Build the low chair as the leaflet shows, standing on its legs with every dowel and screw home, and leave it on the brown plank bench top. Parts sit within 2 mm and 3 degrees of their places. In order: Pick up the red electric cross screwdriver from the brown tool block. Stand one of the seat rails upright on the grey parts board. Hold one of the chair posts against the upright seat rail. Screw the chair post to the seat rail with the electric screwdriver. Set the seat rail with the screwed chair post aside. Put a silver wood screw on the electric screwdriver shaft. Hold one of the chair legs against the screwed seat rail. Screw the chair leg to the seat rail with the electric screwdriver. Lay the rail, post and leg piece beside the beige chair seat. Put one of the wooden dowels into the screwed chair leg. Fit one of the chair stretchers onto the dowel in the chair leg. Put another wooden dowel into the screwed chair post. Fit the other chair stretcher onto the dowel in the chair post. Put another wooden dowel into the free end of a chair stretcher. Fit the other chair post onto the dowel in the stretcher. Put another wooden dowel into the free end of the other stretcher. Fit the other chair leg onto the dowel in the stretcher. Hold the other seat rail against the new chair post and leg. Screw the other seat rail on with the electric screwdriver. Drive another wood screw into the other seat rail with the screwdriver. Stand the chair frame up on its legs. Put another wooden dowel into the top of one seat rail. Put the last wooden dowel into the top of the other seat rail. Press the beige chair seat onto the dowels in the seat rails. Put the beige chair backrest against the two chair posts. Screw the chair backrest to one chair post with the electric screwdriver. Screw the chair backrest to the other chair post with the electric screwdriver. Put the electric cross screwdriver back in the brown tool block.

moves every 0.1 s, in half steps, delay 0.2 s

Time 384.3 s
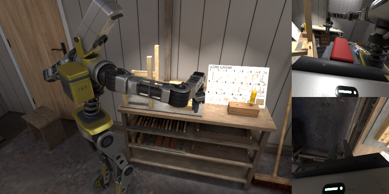C532 R570673479499600500480500598020e531606422 L435639541575497434434500425042e328635548

R526568513
R508546509
R502522507
R499508504
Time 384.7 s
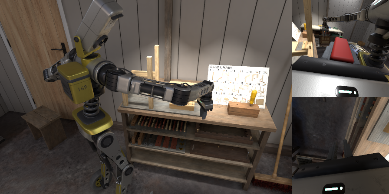C532 R580688481499600500482500598020e533613431 L435639541575497434434500425042e328635548

hold
R499500502
B499500501
B499500509
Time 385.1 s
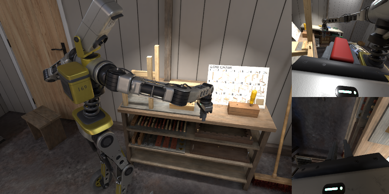C532 R580690482500600500481500598020e533613432 L435639541575497434434500425042e328635548

B500500524
R500500503 B501500541
R499500504 B500500554
B500500562
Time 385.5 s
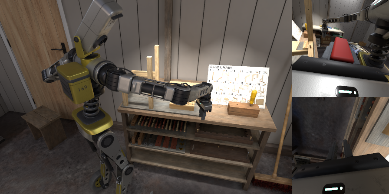C532 R579690490500600500477499597020e536613440 L432639541578497437437500422042e324635542

R499498502 B500500565
B500500563
L500500500 B500500555
B500500543
